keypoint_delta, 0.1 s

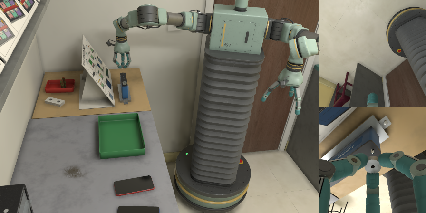R -188 781 1624, 0 100 0, 85 0 53, 16, tips 0 -16 147, 14 8 146, -14 8 146. L 545 670 1101, 0 100 0, -98 0 18, 142, tips 0 82 147, 71 -41 147, -71 -41 147. Base. Camera 929, 2 54 84, 100 -3 0

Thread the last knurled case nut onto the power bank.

R499505499512500507486500493t500508496i490493495m509493495 L500500500 B500500500
